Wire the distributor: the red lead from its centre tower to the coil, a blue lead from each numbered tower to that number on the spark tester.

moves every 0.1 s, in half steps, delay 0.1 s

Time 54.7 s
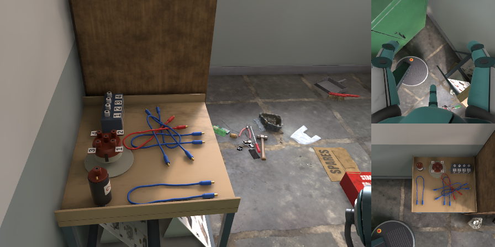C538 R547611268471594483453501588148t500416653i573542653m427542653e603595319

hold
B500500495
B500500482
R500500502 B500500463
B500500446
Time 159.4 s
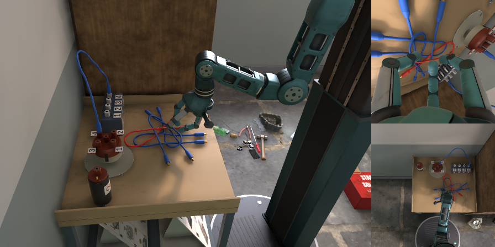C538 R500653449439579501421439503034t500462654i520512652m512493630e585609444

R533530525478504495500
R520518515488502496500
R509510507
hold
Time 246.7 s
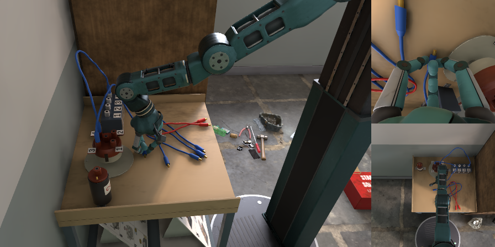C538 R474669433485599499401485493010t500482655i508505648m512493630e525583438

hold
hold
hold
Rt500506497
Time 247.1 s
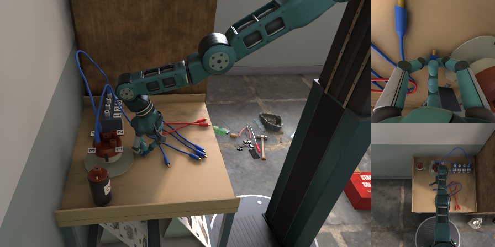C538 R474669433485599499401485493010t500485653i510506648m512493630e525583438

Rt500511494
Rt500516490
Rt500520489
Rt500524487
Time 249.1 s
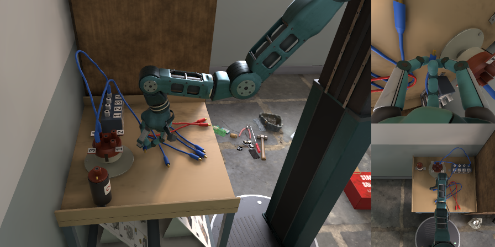C538 R475663434457590498410457493010t500483654i507504647m512493630e549604440

R498448542518494545500t500526486
R495444550526492546500t500531483
R491444553530488544500
R486448555533486541500
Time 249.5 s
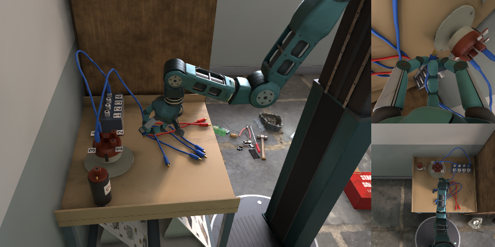C538 R473652442432573505428433483009t500484654i508504647m512493630e564612442

R481456554535484539500t500508495
R473462553538482535500t500510493
R464468554538480533500t500512492
R458474555538480531500t500518490
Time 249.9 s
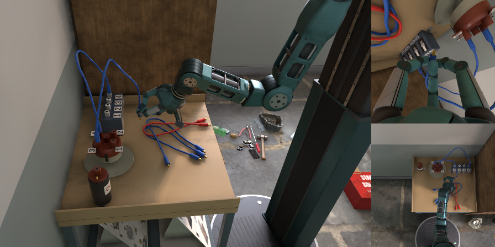C538 R469642453414549510451423458009t500482654i506504647m512493630e574615443

R452480554541478528500t500526487
R446484553543478526500t500531483
R440486554543476522500
R434490554542476520500
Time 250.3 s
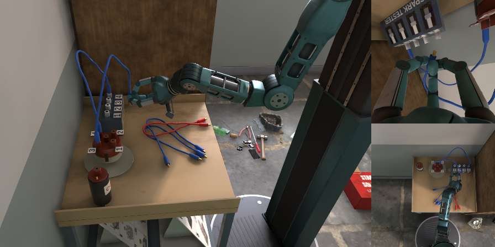C538 R459636464404529507475432431009t500483654i506504647m512493630e575615445

R434496552540476518500t500509495
R435502548538476515500t500514492
R446508537531482510500t500516491
R458514525519488507500t500522489
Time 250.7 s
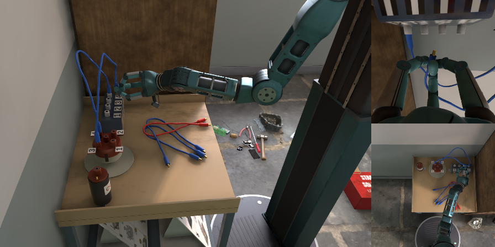C538 R446635474401516496496453412009t500482654i506503647m512493630e567613449

R474516513510494503500t500526486
R485514504t500530484
R494508499
hold
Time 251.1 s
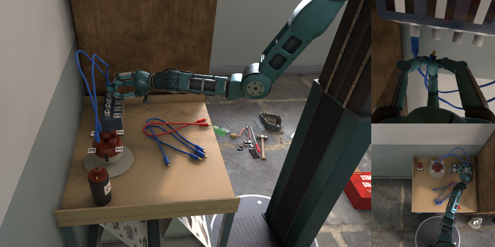C538 R440638478401513491503462408009t500483654i507504647m512493630e560610452

hold
R500502500
R498508500506498499500
R496514497512496498500
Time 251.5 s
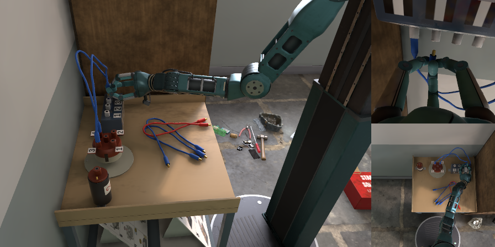C538 R440638477401513492503462408009t500484655i508505647m512493630e560610452

R494518497515496496500
R496522497512496498500
R496520497508496499500
R500514498
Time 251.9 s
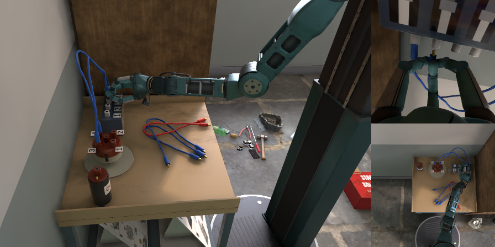C538 R439642477402516490505470405009t500485655i508505648m512493630e558609452

R500508500
hold
hold
R500510502
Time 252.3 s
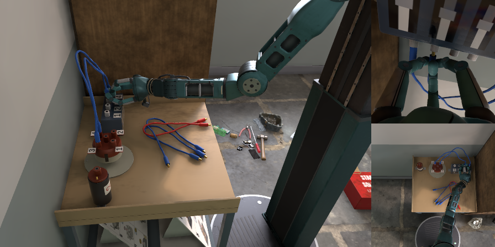C538 R439643477402515489506472404009t500485655i508505648m512493630e557608452

R502512502
R502514502
R502516502
hold
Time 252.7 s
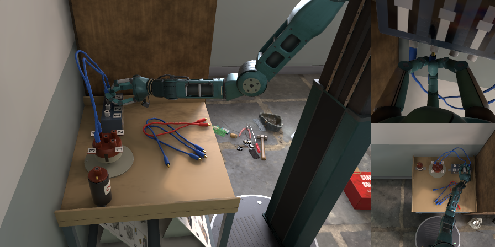C538 R439643477402515489506472404009t500485655i508505648m512493630e557608452

hold
hold
hold
hold
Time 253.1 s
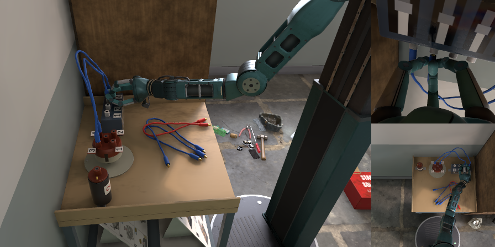C538 R439644477402515489506471404009t500485655i508505647m512493630e557608452

R502514502
R502520502
R502524502
R502526502t500506496
R502526502t500511492
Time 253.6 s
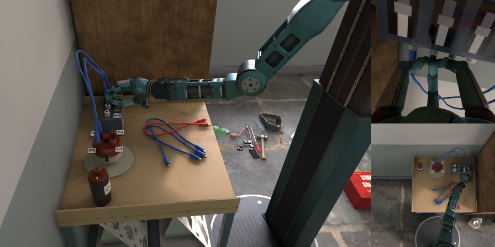C538 R439644477402514489506471404009t500484655i508505647m512493630e556608453

Rt500513492
R501518504501502496500t500520490
Rt500526486
Rt500532483
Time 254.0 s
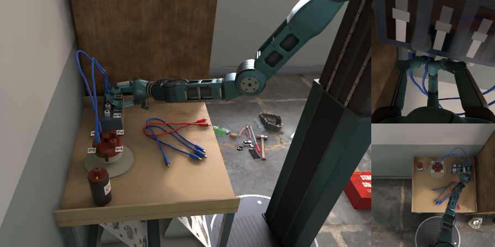C538 R438645476402515489506472404008t500480654i503502645m512493630e556608452

hold
hold
R501512504
R502508502t500513493
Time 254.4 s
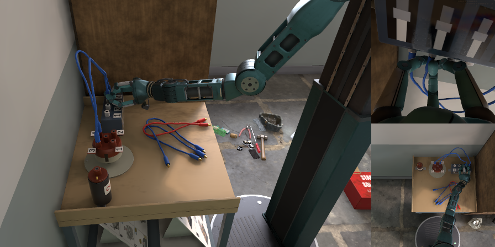C538 R438645476402515489506472404008t500482655i504502645m512493630e555607452

R500504500t500515492
R498500498t500517491
R500498500t500521490
hold
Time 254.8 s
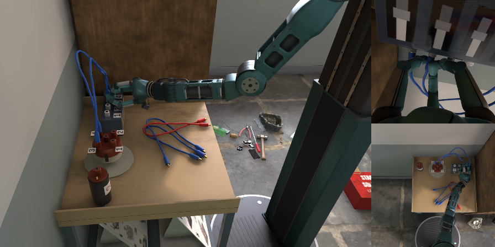C538 R438645476402516490505472404008t500481655i504502645m512493630e556608452

hold
Rt500503497i504502502
Rt500482499i512507501
R500500498i510506499
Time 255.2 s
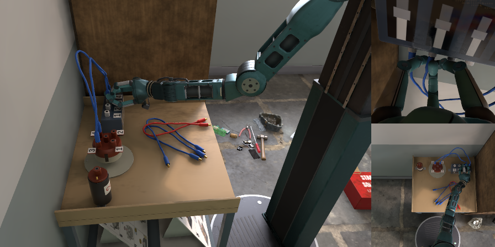C538 R438645476402516490505472404008t500481655i504502645m512493630e556608452

Ri510506498
Rt500490500i514508502
Rt500490499i518511505
R497502506t500489499i522513508
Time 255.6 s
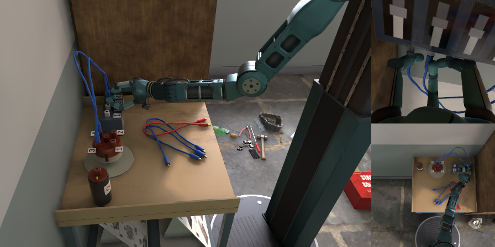C538 R439645475402516490505472404024t500469653i514508643m512493630e557608452

Rt500488499i522513507
Rt500487499
Ri516509505
Rt500487499i511507505
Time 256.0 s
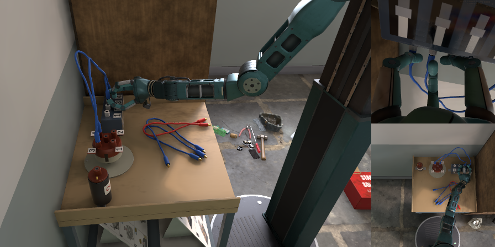C538 R439645476402516490505471404032t500466649i522513647m512493630e557608452

Ri507504505
Rt500487499i504502505
R492502501496502497500t500488499i502501505
R492498503493504495500t500488499i502501505
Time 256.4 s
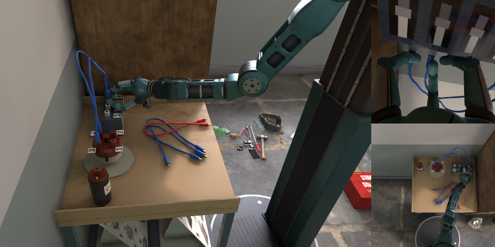C538 R440645476402516489506472404033t500463646i521512647m512493630e557608452

R491494505487506490500t500489498i504502505
R491490505486506486500t500489498i505503503
R493488507482506483500t500489498i507504501
R497488508480506483500t500491498i506503497
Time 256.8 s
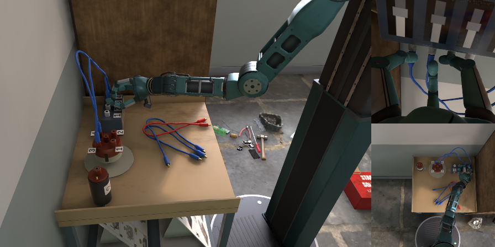C538 R439644476403523490501465406038t500456642i521512652m512493630e558609452

R499490508482506485500t500492498i501501496
R499492506485502488500t500496498i497498498
R500494502491500493500i496498501
Ri496498503
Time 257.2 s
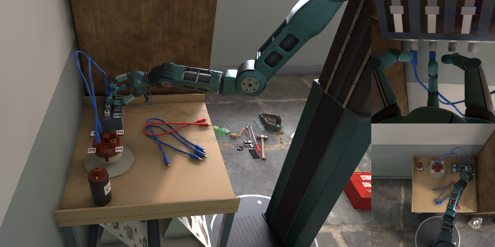C538 R439642478405531491493454412046t500447639i524514649m512493630e556608453

R501500496
Ri498499502
hold
Rt500504505i491495501
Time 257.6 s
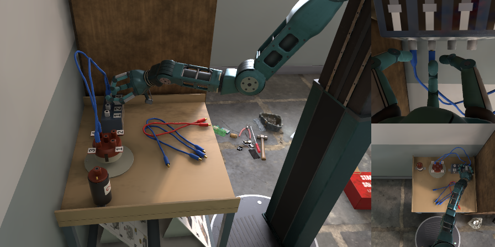C538 R439642477406532490493452412044t500447639i521512652m512493630e556608453

Rt500518507i481489491
Rt500512510i479488488
Rt500514508i480488486
Rt500515507i481489485
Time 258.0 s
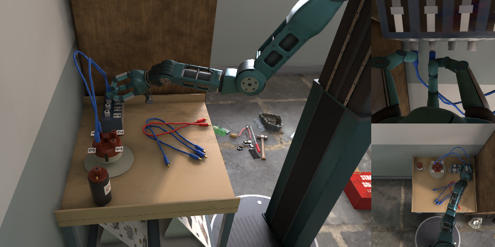C538 R440642478406533490492453412029t500456646i509505649m512493630e556608453

R490500497500498500500t500519504
Rt500520501
Rt500518499
R482498485
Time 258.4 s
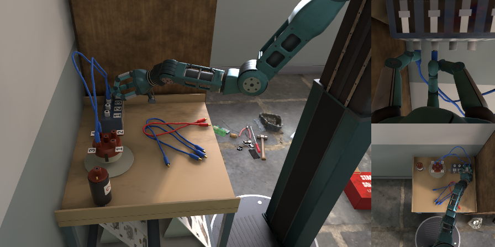C538 R442642479406534493490453412018t500463654i500500642m513493628e557608453

hold
hold
hold
hold
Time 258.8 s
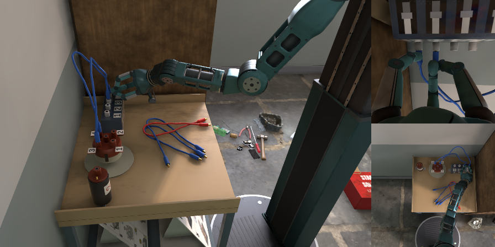C538 R442643480406534493489453412017t500465655i499500642m513492627e557608453

R486498484
R494498485
R506498487t500514498
R521502497t500508500
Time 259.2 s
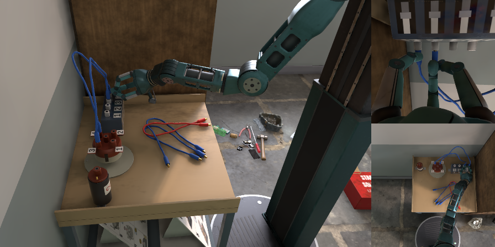C538 R441642478406533492491453412013t500472654i499500642m513492627e558609452

R529500508
R525498509
R513498506
hold
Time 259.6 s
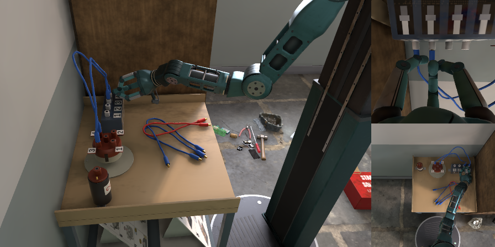C538 R446642478406533490493453412007t500480654i499500642m513492627e562610452

R498502498
hold
hold
hold
